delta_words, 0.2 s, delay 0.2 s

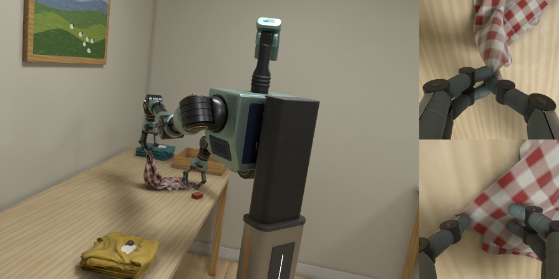R -16 621 1918, -26 96 10, -91 -27 31, 44, tips 0 -31 146, 12 30 147, -12 30 147. L -238 451 1822, -1 100 1, 91 1 -42, 0, tips 0 4 142, 12 -5 144, -12 -5 144. Base. Camera 646, 2 19 98, 99 -12 0

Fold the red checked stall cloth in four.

R right 14 down 6 near 4 tipaway 0 open 15t500486502i500500500m500499500 L away 1 tipaway 0t500482490i500515493m500515493 B500500500
